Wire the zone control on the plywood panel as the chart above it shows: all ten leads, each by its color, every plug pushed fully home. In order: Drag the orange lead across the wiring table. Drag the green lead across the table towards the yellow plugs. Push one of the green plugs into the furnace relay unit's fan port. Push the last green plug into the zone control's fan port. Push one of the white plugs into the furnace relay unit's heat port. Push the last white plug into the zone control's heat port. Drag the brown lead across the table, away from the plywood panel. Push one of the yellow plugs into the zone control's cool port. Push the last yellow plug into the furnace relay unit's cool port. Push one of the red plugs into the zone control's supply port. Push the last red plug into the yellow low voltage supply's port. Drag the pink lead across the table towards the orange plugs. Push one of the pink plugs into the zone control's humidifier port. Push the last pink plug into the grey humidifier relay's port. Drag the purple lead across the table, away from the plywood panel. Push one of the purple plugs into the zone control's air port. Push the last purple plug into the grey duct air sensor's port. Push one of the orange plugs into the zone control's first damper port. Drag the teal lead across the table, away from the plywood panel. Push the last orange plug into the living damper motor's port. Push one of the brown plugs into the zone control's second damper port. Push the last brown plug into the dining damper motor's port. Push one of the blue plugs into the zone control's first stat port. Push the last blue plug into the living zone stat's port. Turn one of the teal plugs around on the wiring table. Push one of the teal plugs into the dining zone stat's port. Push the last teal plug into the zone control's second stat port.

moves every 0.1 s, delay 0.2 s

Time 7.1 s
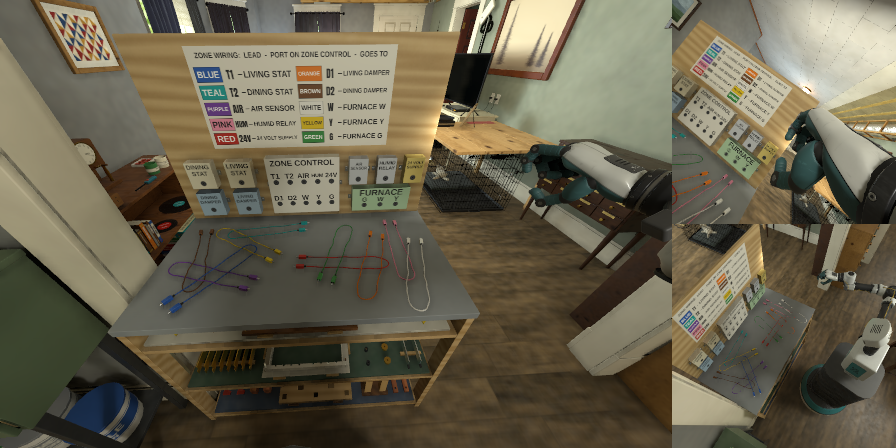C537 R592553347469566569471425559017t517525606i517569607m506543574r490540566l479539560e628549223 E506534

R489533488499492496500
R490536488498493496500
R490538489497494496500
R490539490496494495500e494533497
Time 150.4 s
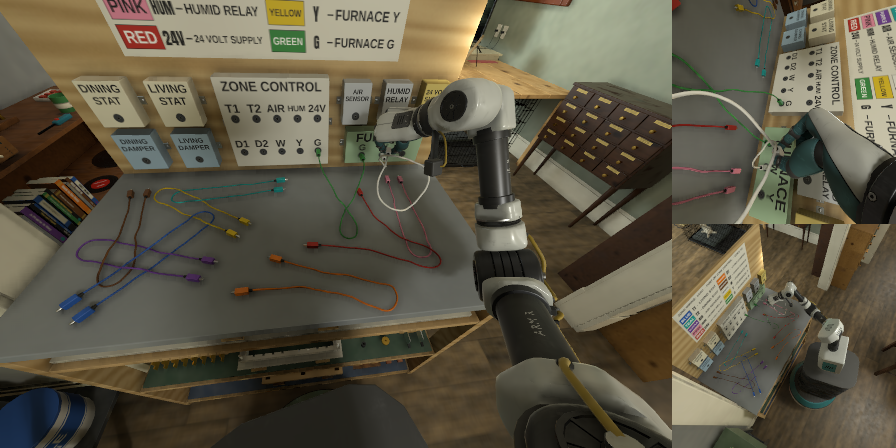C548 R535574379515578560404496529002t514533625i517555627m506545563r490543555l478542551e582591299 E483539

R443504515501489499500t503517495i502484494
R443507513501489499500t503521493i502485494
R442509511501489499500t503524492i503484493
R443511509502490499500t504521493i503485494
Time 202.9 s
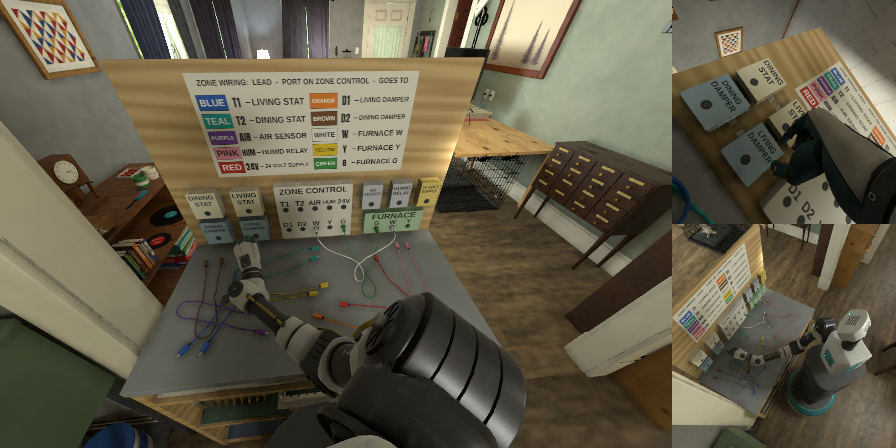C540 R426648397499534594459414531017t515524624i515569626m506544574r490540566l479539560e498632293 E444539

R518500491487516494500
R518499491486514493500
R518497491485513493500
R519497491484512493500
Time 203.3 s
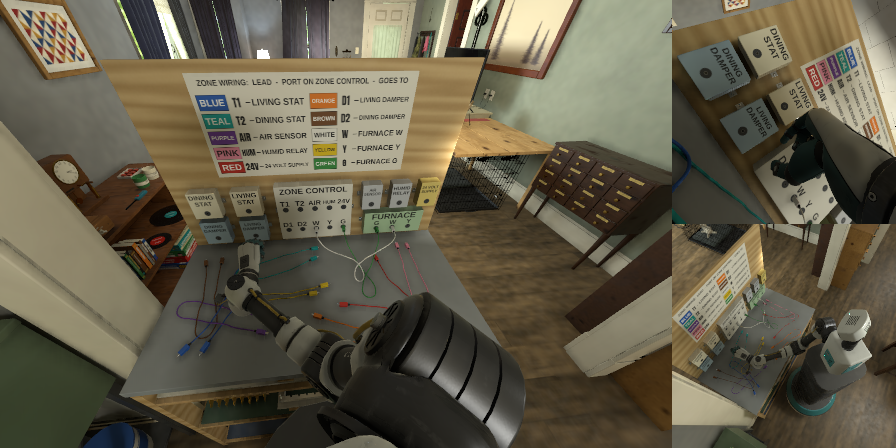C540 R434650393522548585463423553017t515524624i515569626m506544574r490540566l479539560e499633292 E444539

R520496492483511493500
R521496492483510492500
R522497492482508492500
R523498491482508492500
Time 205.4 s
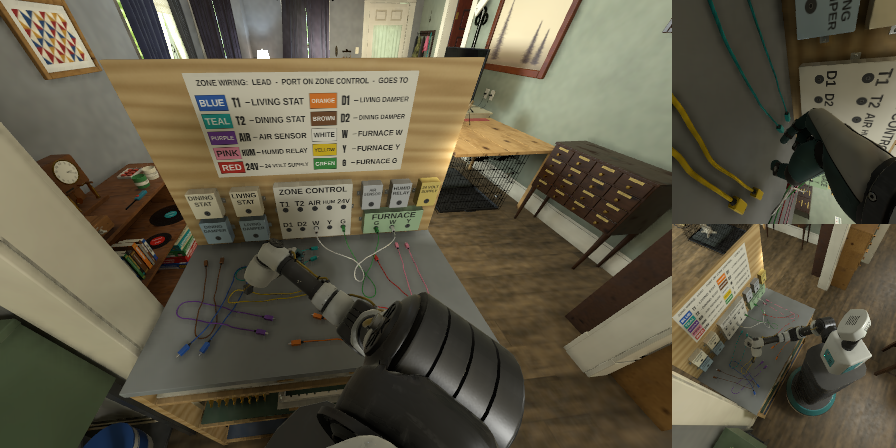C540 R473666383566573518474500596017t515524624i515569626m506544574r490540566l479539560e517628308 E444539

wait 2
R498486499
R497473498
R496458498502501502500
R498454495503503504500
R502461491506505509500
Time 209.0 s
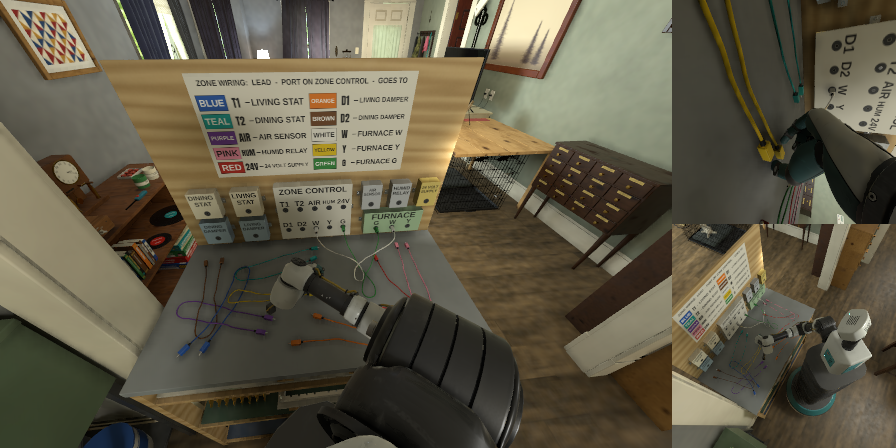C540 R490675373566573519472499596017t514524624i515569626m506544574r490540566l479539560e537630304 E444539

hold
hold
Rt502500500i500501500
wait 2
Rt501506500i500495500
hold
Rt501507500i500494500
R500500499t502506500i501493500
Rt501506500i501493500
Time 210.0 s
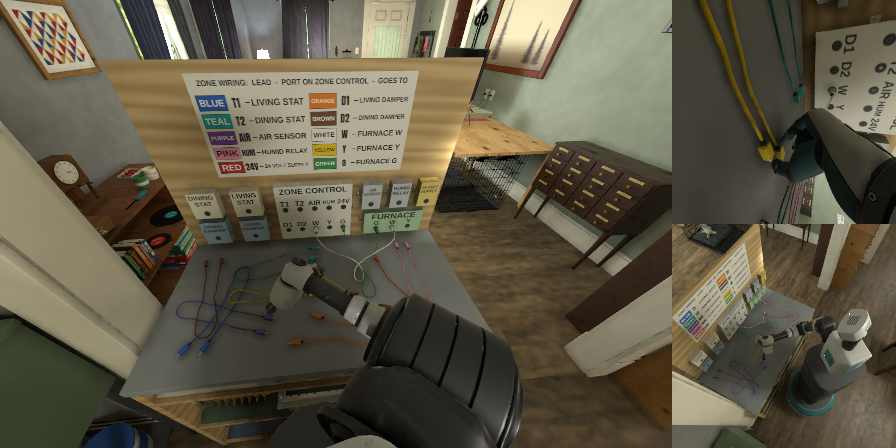C540 R490675373566573519472499596013t514527625i515567626m506544574r490540566l479539560e537630304 E444539

Rt501506499i501492499
Rt501506499i501491499
Rt501505500i501491499
R500501498t501500500i501495499
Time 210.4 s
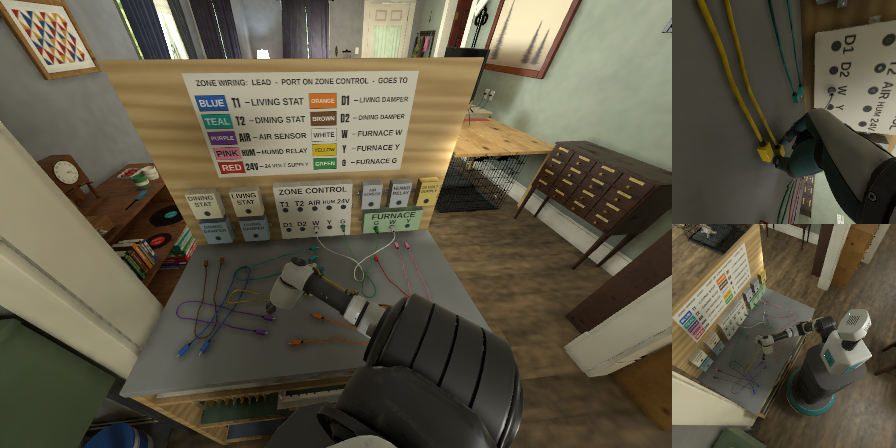C540 R490675373566573520472499596004t514534625i515563626m506544574r490540566l479539560e537630304 E444539

Rt501507497i502489496m500500499r500500499l500500499
Rt502515494i503482493m500500497r500500497l500500497
Rt502520492i504479491l501500497
R499496498t502518493m500500497r500500497
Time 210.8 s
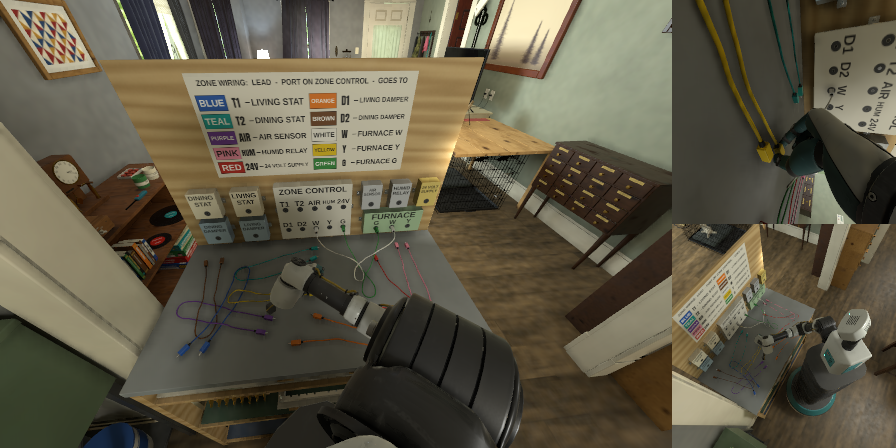C540 R490675373566573520472499596001t515536624i515560626m506544574r490540566l479539560e537630304 E444539

R498487498t502518493i504479491m500500497r500500497l501501497
R494475498i503479492m500500497r500500497
R489464497t501513496i501485495m500500497r500500497l500500498
R485458497502499500500t501508498i501491497m500500497r500500497l500500498
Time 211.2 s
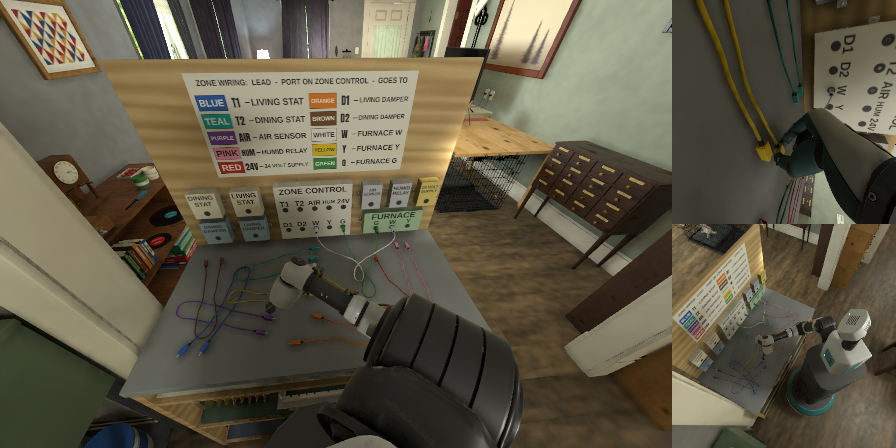C540 R490674372566573519473499596000t515537624i517559626m507544570r490540562l479539556e537629304 E444539

R483454498504498501500i502490497m500500497l500500498
R487459501508495502500t502509497m500500497r500501498l500501498
R494470506512492504500m500500497
R501482509515490505500t502511497l500501499
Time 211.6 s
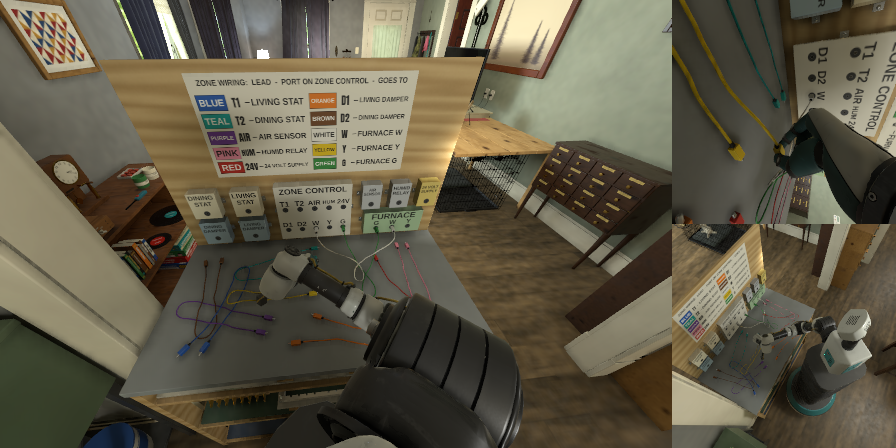C540 R485660372565573522471497596001t514536624i516559626m507544566r491540558l479540553e535628307 E444539

R503487511517488506500t501509497m500501498r499501499l500501499
R503488510517487506500
R503490510516487506500r499501499l500501499
R503491510516487506500r500502499
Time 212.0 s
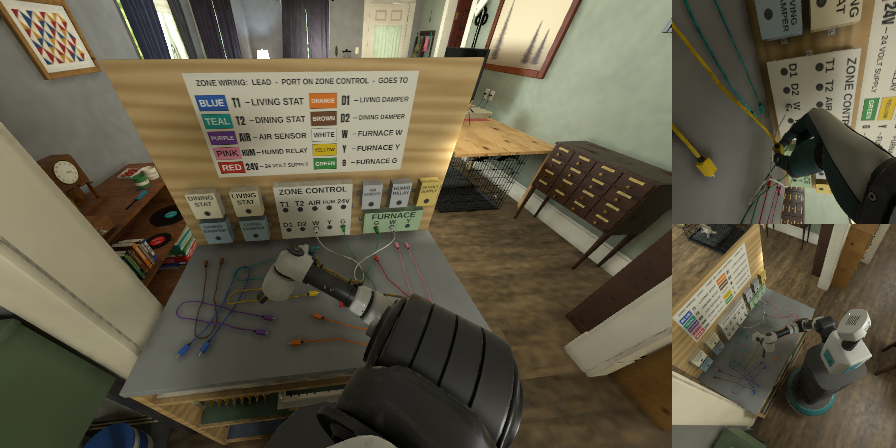C540 R484651376557571542461478589001t515536624i516559626m507545563r490541557l479541551e543626308 E444539

R503492511515486506500
R503492511515486506500
R504492512515485506500
R503494512514485505500
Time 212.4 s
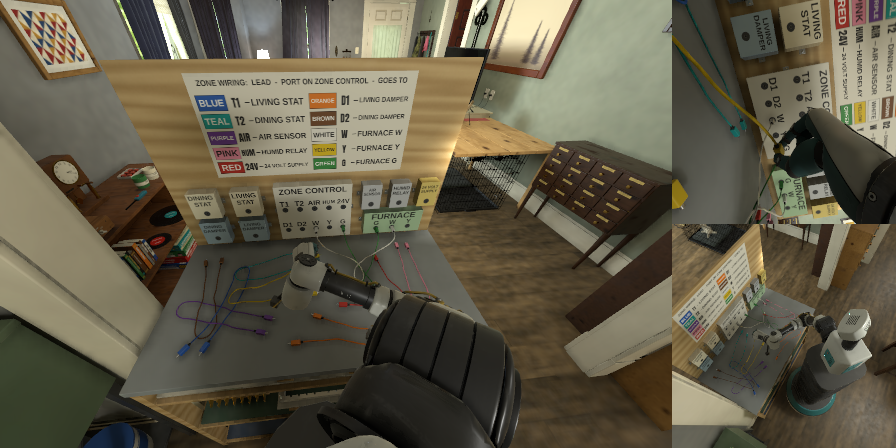C540 R484647381542564565449458575001t515536624i516559626m507545563r490543556l478542551e554621308 E444539

R503494513513484505500
R503495514512484505500
R504495515512483505500
R504496515511482504500
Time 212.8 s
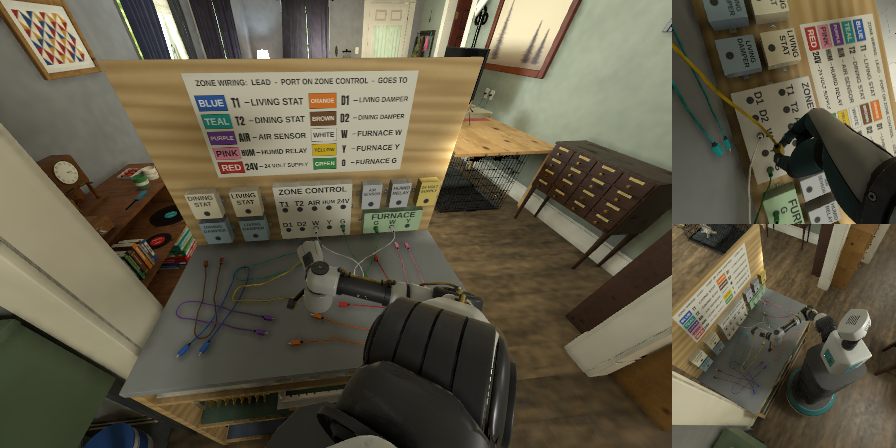C540 R485645387523552582440442554001t515536624i516559626m507545563r490543556l478542550e564613310 E444539

R504497515510481503500
R504497515509480502500
R505497516507480502500
R505497515506480501500
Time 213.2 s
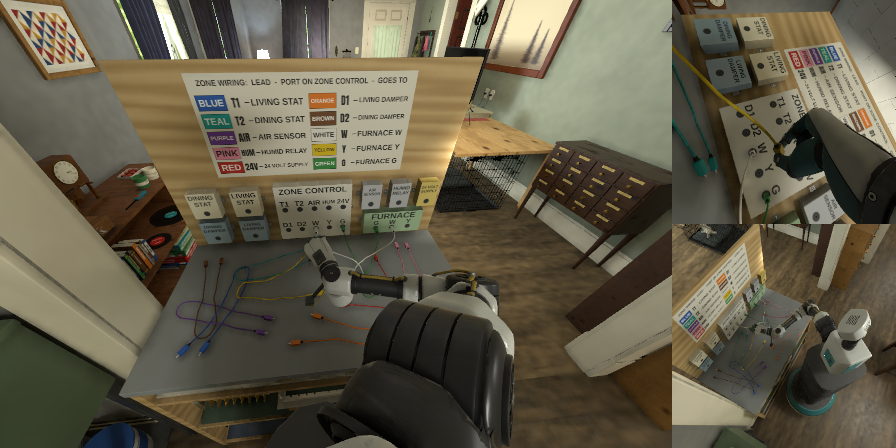C540 R486643393500540592433432530001t515536624i516559626m507545563r490543556l478542550e571605312 E444539

R505498515504481500500
R503498511503485499500
Rt502509497i501491497
Rt502512496i501489496
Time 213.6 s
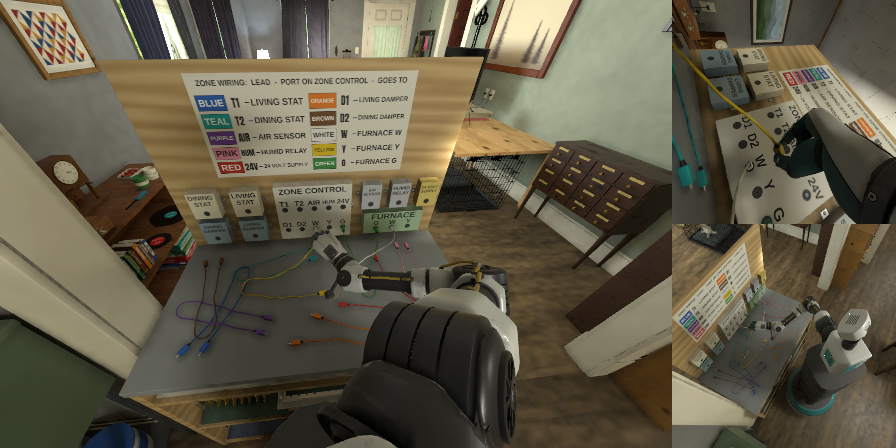C540 R487642399475533591429430506001t515536624i516559626m507545563r490543556l478542550e573600314 E444539

R499498499500500500500t502509497i501491497
R499498499
hold
R500498500500499500500
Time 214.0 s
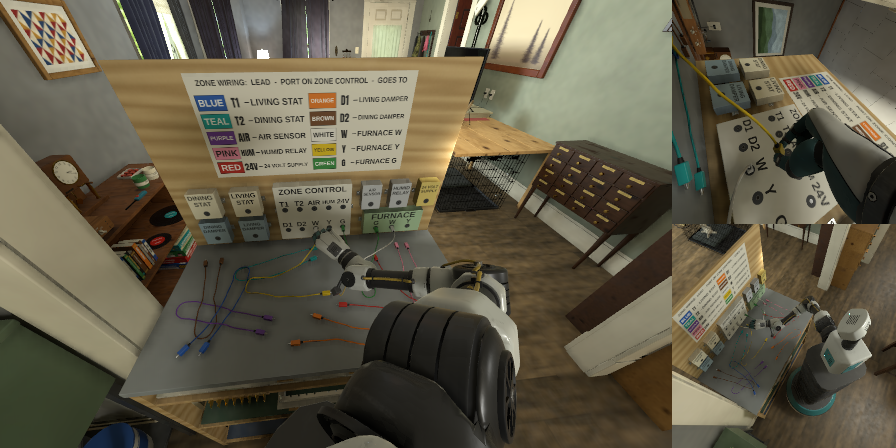C540 R487642400469532590429430500001t515536624i516559626m507545563r490543556l478542550e573600314 E444539

R501498503501495499500
R502497507501489497500
R502498509500486496500
R502497508500487495500
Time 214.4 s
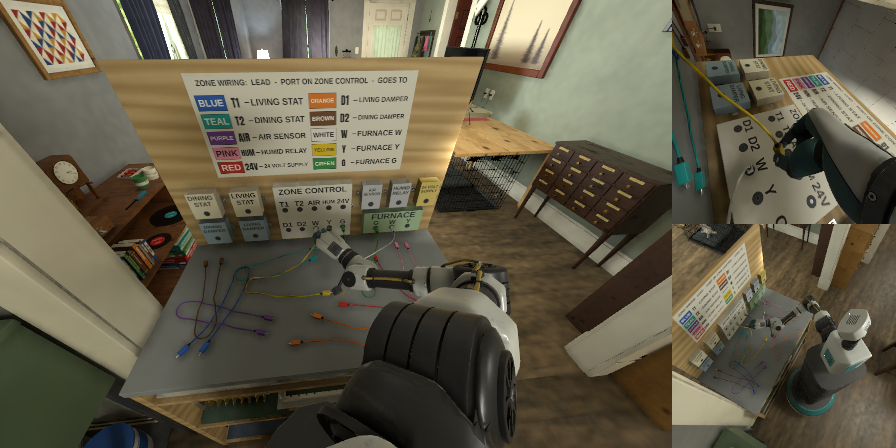C540 R487642401467532589428430499001t516536624i516559626m507545563r490543556l478542550e574600314 E444539

R501498506499488494500t501510497i502490497
R500497505499489493500t501512496i502488496
R498497505498489492500t501509497i501491497
R497497505498490490500
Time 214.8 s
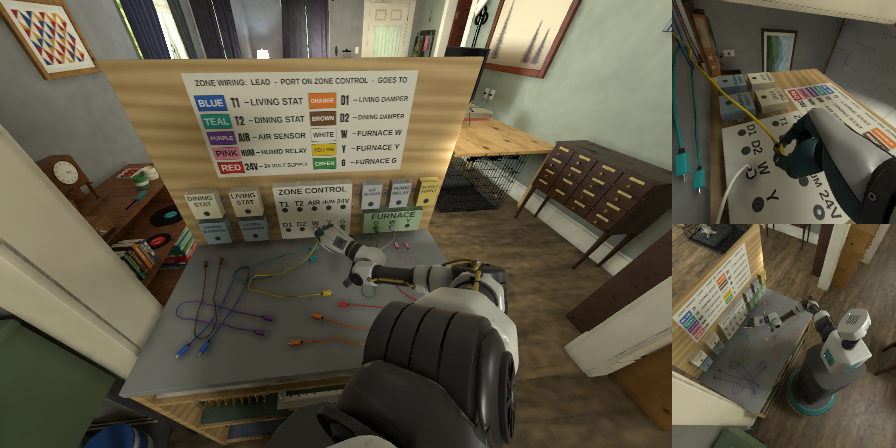C540 R488642404455535582425435486001t516536624i516559626m507545563r490543556l478542550e573600315 E444539

R496498505497491488500
R495499504496492487500
R495499503495494486500
R495500502495495484500
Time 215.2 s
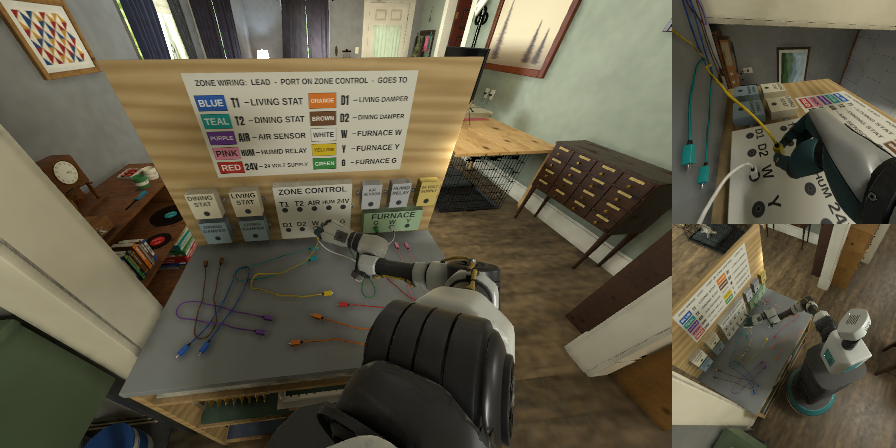C540 R487642406449543574420444477001t516536624i516559626m507545563r490543556l478542550e570600317 E444539

R497500502495497483500
R499503502495498482500
R503505503495500482500t501510497i502489496
R506508504496503482500t500509498i501490497
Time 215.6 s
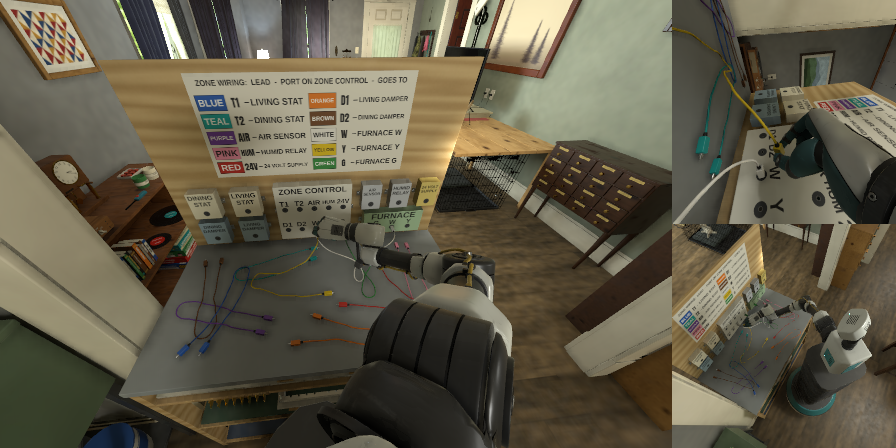C540 R485644408455558568412460475001t516536624i516559626m507545563r490543556l478542550e568598320 E444539

R511510507498505482500t501511497i502488496
R514512511500506483500t501514496i502487496
R516512513500506486500t501515495i503484495
R515511511500506489500t501517494i503482493
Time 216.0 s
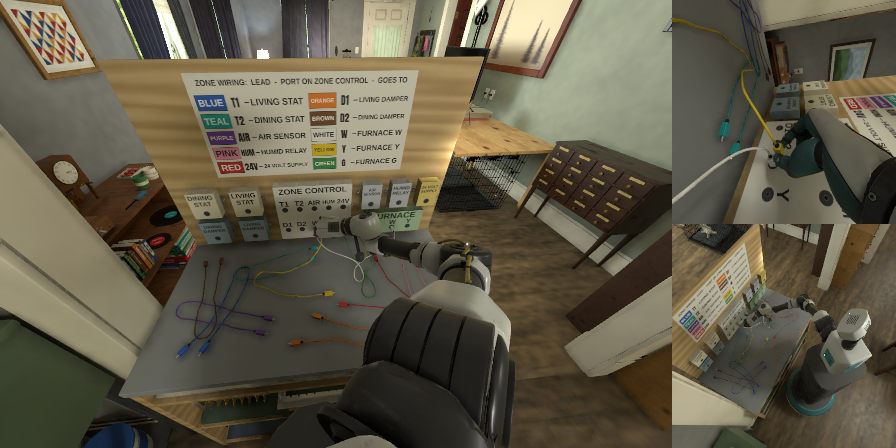C540 R488648410472570566404480480001t515536624i516559626m507545563r490543556l478542550e567595323 E444539

R512509508500505491500t501518493i503480492
R509506506500504493500t501512496i502486495
R505503503t501508497i502491497
hold
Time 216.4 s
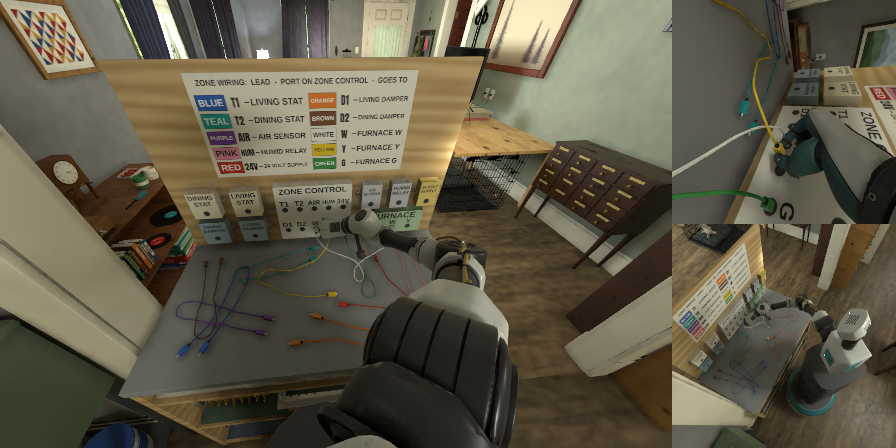C540 R495653415488573568401496487000t515537624i516559626m507545563r490543556l478542550e565595325 E444539

R500498499t501509497
hold
R500498499500500499500
hold
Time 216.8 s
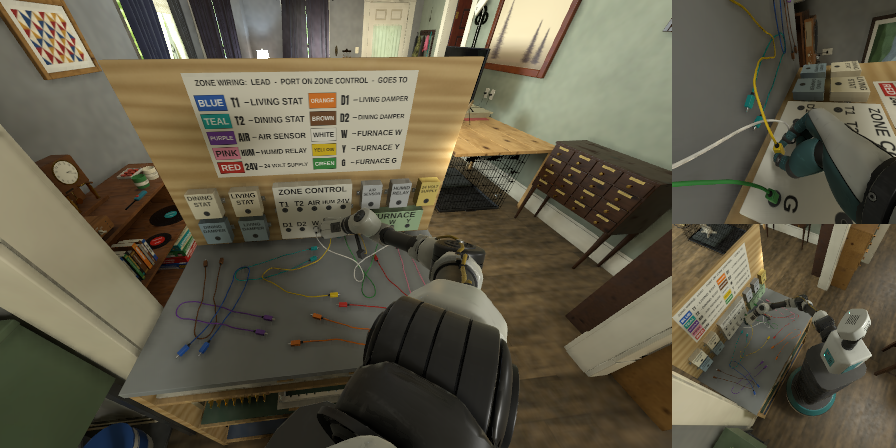C540 R496654416492573568401499489001t515536624i516559626m507545563r490543556l478542550e564595325 E444539

hold
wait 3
R498498498
hold
hold
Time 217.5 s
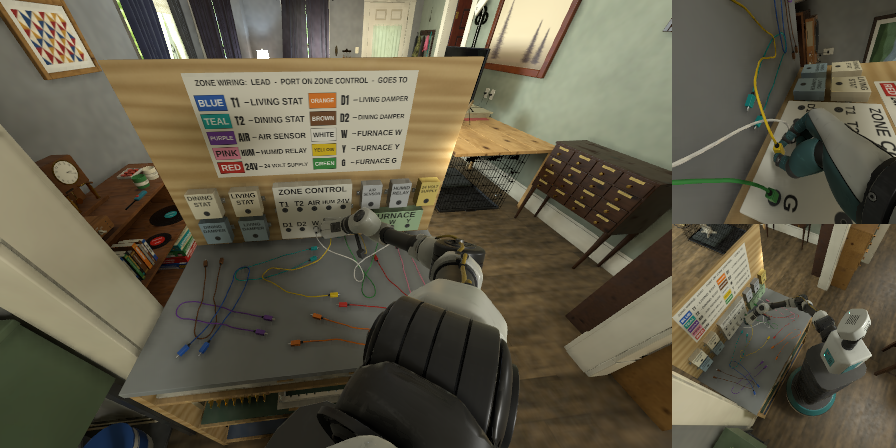C540 R496654416493573568401500489001t515536624i516559626m507545563r490543556l478542550e564595326 E444539

hold
hold
hold
R500497502t501510497i501489496
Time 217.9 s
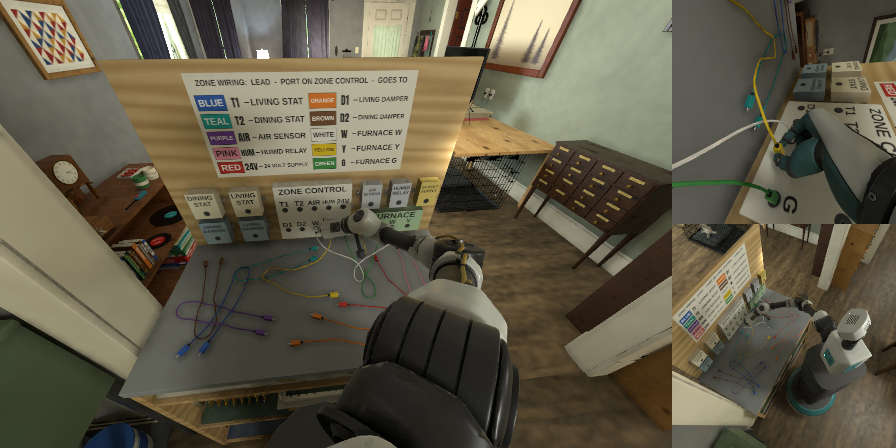C540 R496654416493573568401500489001t515536624i516559626m507545563r490543556l478542550e564595326 E444539

R500497506499499500500t501511497
R500497509
R500498509499499500500
R500498507
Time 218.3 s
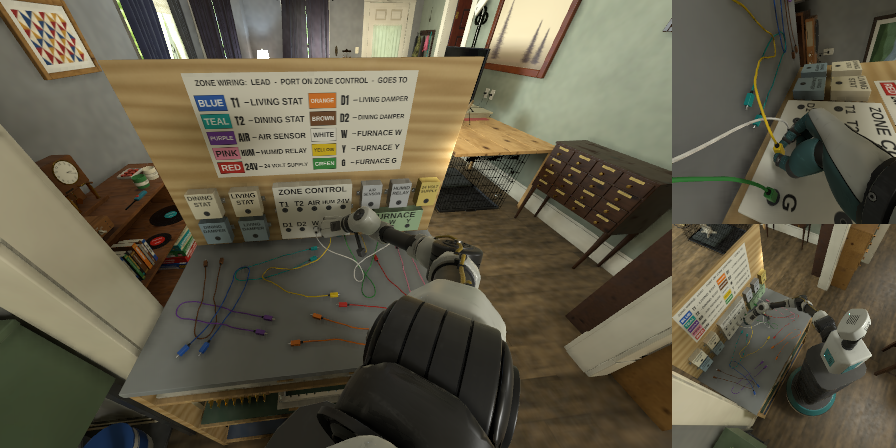C540 R496654418492574567401500488001t515536624i516559626m507545563r490543556l478542550e563595326 E444539

R499498505
R499498505
R499498506
R499497506
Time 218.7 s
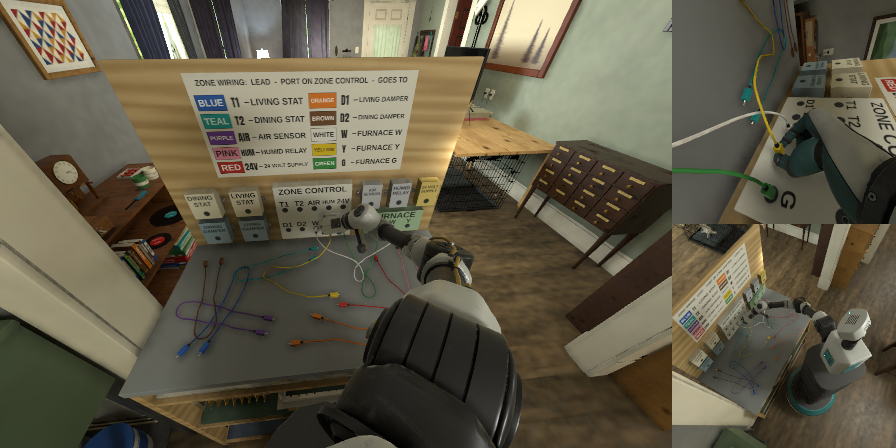C540 R496654421492574566401500488001t515536624i516559626m507545563r490543556l478542550e559598327 E444539

R499497505500499500500
R499497505500498500500
R500497505t501512496i502487496
R500498505500499500500t501515495i503485495
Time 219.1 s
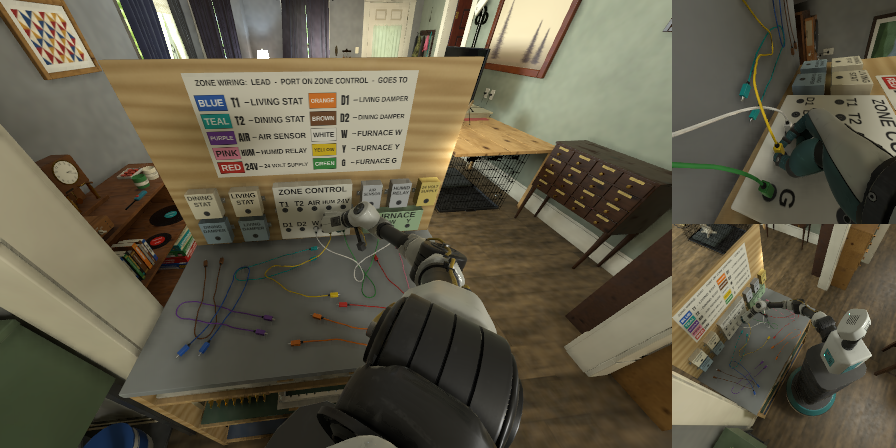C540 R496654423491574566401500487001t516536624i516559626m507545563r490543556l478542550e556599328 E444539

R500498506t500517494i503483494
Rt500519492i503480492
R500498504501500499500t500521492i503478491
Rt500522490i504475489
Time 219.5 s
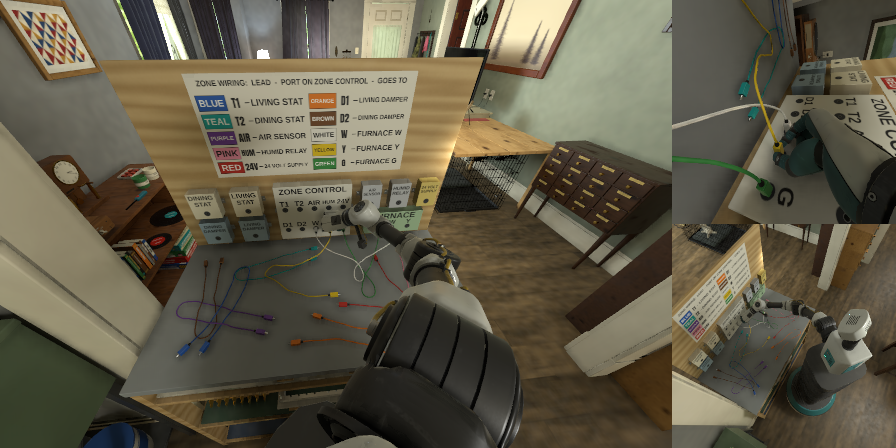C540 R496654425490575566401499485000t517537624i516559626m507545563r490543556l478542550e553600329 E444539

hold
hold
Rt500522491
hold
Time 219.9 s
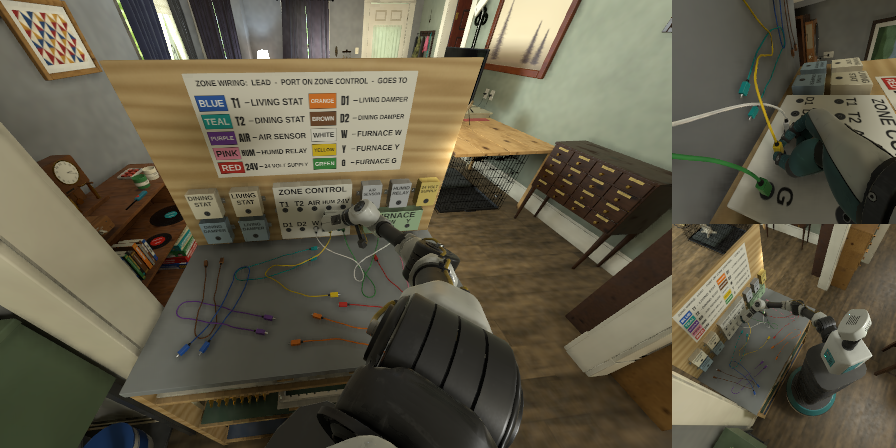C540 R496654425490575566401500485000t517538623i518559626m507545563r490543556l478542550e553600329 E444539

hold
R499499502502500500500
R500500501503500500500
R500500501504501500500
R499500502
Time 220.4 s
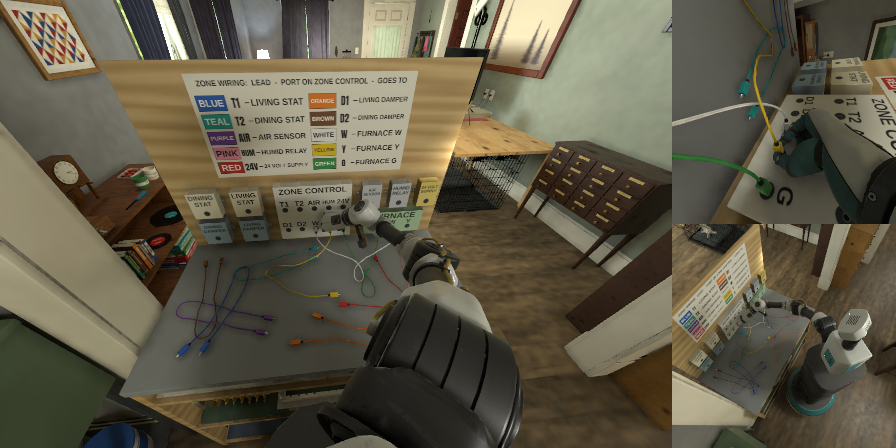C540 R496654425490574566401500485000t517538624i519559626m507545563r490543556l478542550e553600329 E444539

R499499503502500500500
R499498505
R499498506501499500500
R499498508
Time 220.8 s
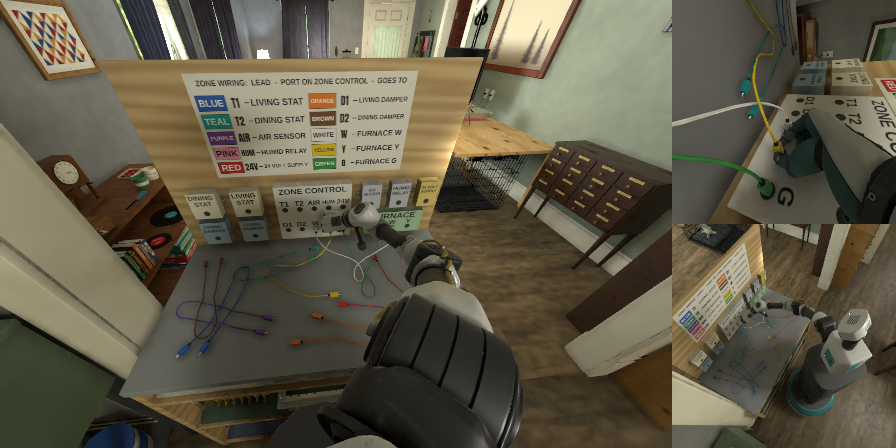C540 R496654425490572568401500485000t517538624i519559626m507545563r490543556l478542550e554601329 E444539

hold
hold
R499499504500500500500
hold
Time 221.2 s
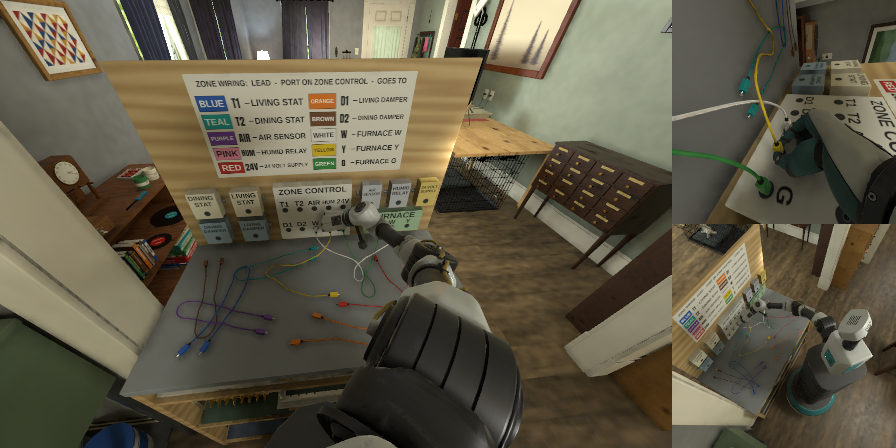C540 R496654427489572568401500483000t517538623i519559626m507545563r490543556l478542550e552601330 E444539

hold
hold
R499498502t500511496i500487495
R499498500500500500500t501500500i500499500
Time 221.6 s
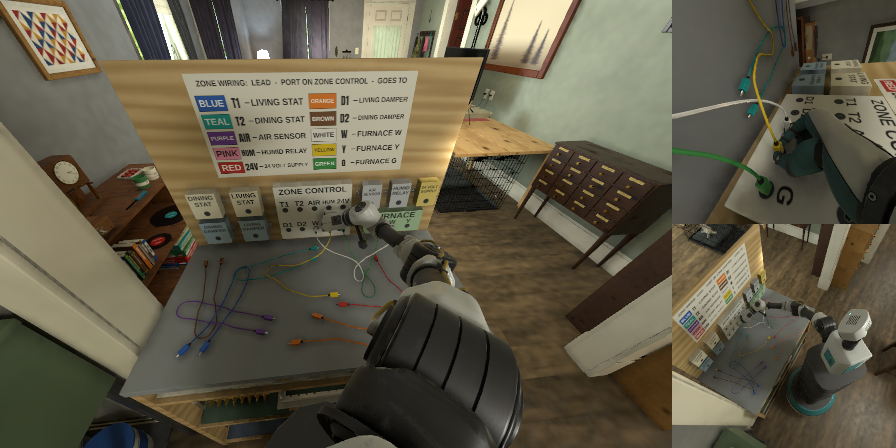C540 R496654426488572568401500483000t517538623i519559626m507545563r490543556l478542550e552601329 E444539

R499498499t500498500i500502500
R500497498t500496500i501503500
R501495497501500500500t499489500i500509499m500499503r500499502l500499501
R503491496502501500500t498489500i498510499m500499506r500497503l501498505
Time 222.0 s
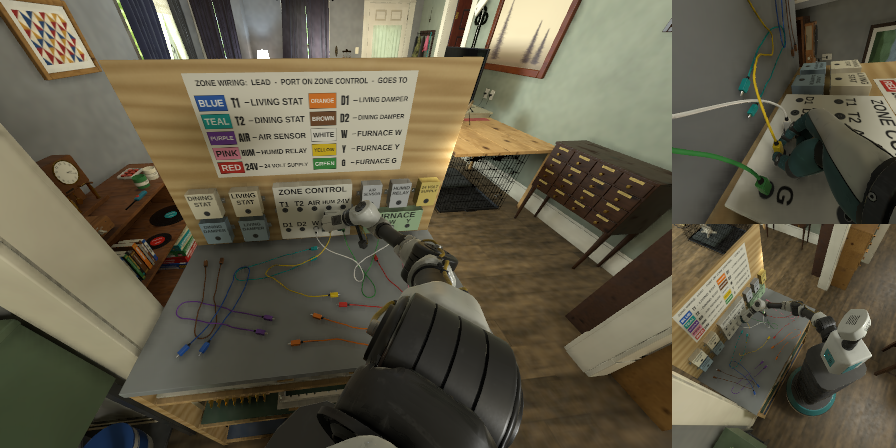C540 R496654426488573568401500483003t518536624i518562626m507545563r490543556l478542550e552601329 E444539

R505487494t498492501i497506500r500498506l500499504
R506485490i498501500m500500506r500499504l501498504
R503484483500499500500i498499500m500500506l500499504
R499485475498498499500i499499500r500500502l501499504
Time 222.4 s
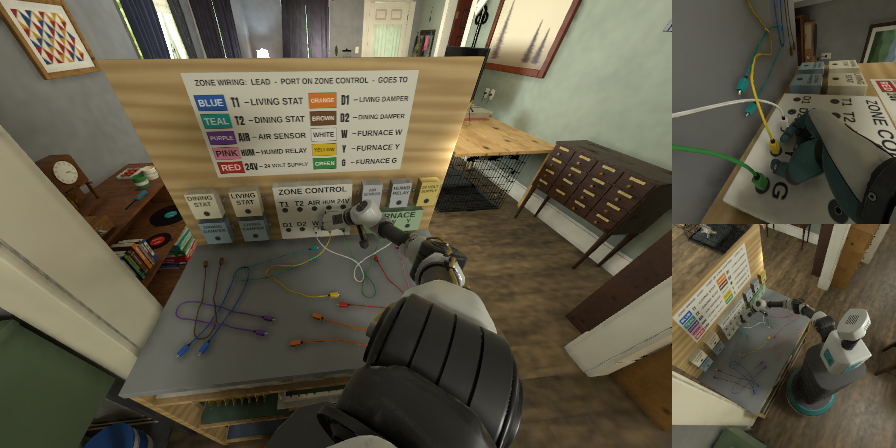C540 R497651424489572569401500484018t516525624i516571626m507544568r490540561l478540555e556599328 E444539

R496487470493494498500r500500502
R496490468488491496500r500500502
R500492470485488494500r500500502l500500501
R504494473485488493500r500500502
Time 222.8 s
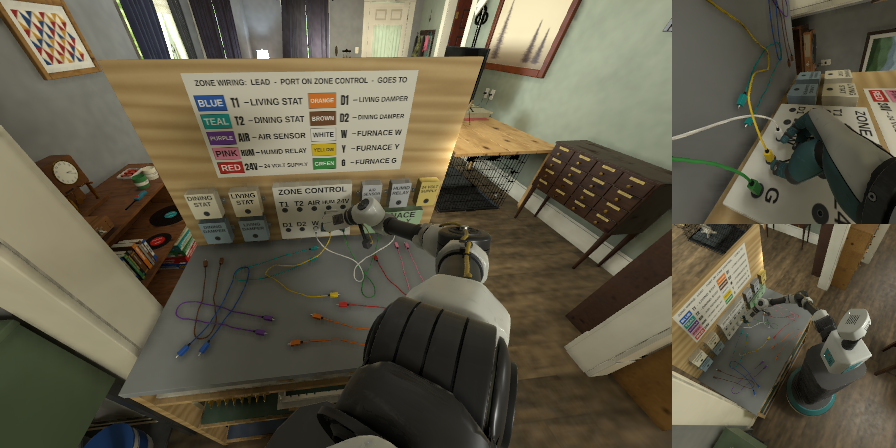C540 R497646416487575565402501479018t515524625i515570626m507544573r490540563l479539559e566588328 E444539

R508495476487489493500r500500502
R510495480489492493500m499500501
R508496486493495495500
hold
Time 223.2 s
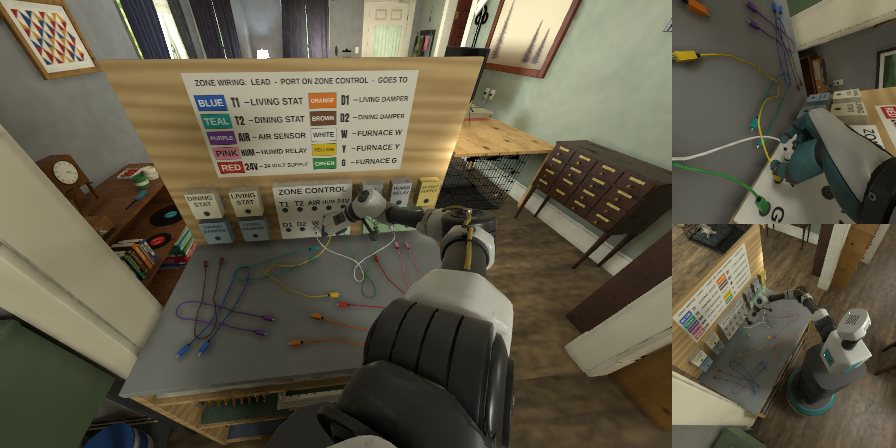C540 R499646406485587548407504465018t515524625i515570626m507544574r490540566l479539560e567579331 E444539

hold
R500497498
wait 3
R501497497
hold
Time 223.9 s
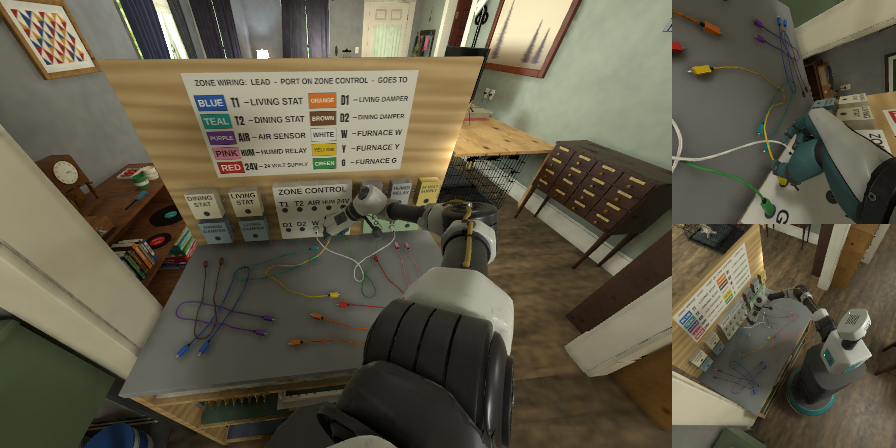C540 R500645403487589543408505462018t515524625i515570626m506544574r490540566l479539560e567576332 E444539

hold
hold
B500500501
B502501508
B506503521
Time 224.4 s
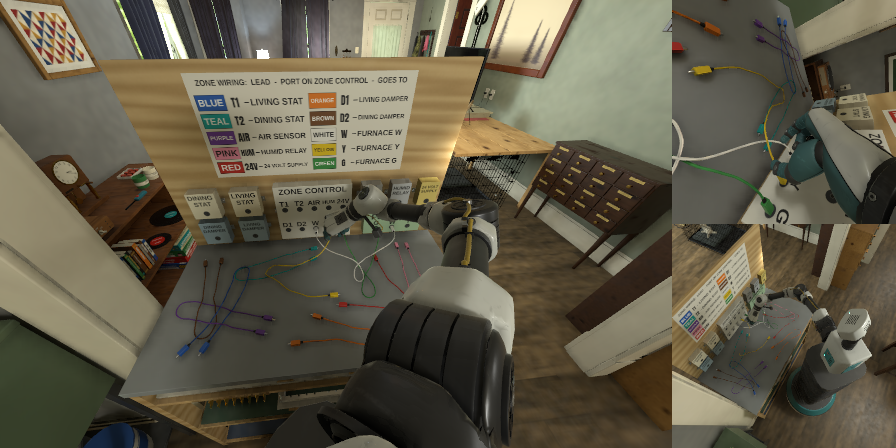C540 R500645403487589544408505462018t515524625i515570626m506544574r490540566l479539560e567574332 E444539

B510505537
B513507551
B516509562
B519511570
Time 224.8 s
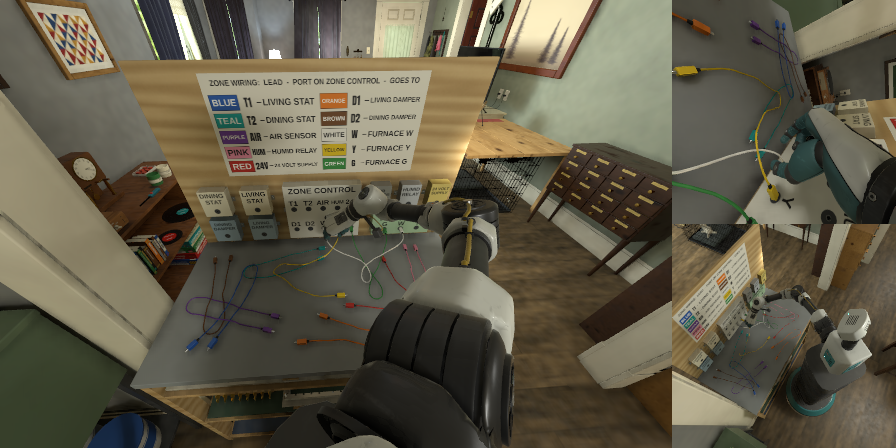C540 R499645403486589544408505462018t515524625i515570626m506544574r490540566l479539560e565574333 E444539

B519512574
B519512576
R501497496500500500500 B519511574
B518510568
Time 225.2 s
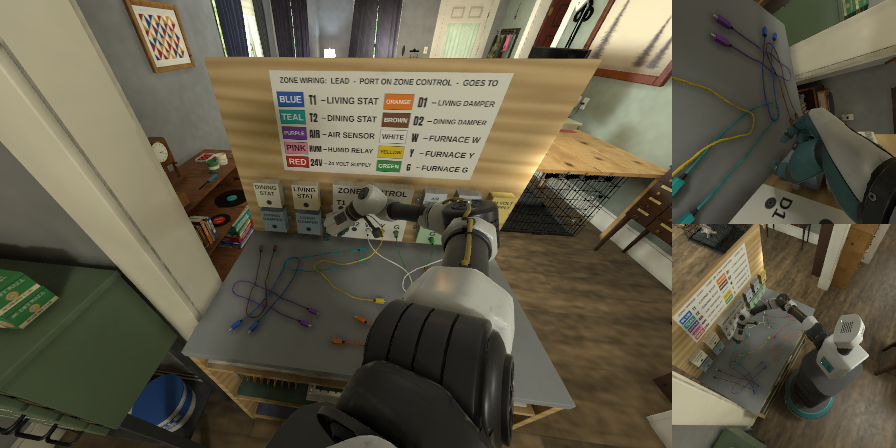C540 R500645403487589543408505462018t515524625i515570626m506544574r490540566l479539560e567574332 E444539

B515508557
B512506546
B508504531
R503497497 B504502516
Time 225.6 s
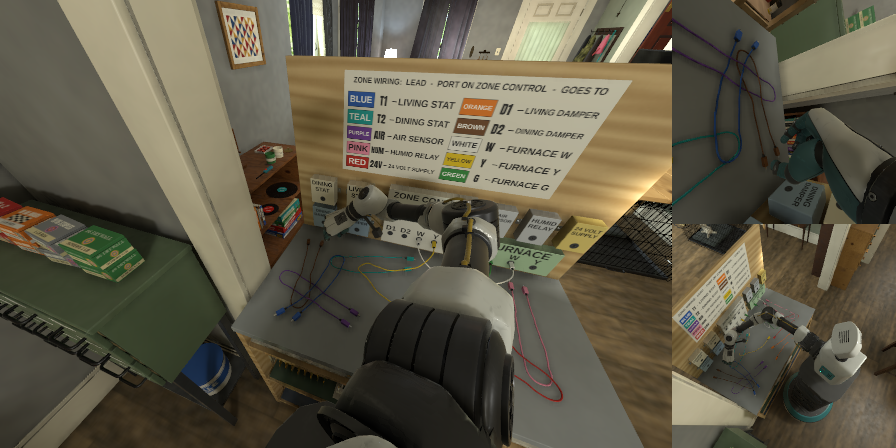C540 R500645403487589543408505462018t515524625i515570626m506544574r490540566l479539560e568574332 E444539

hold
hold
hold
hold
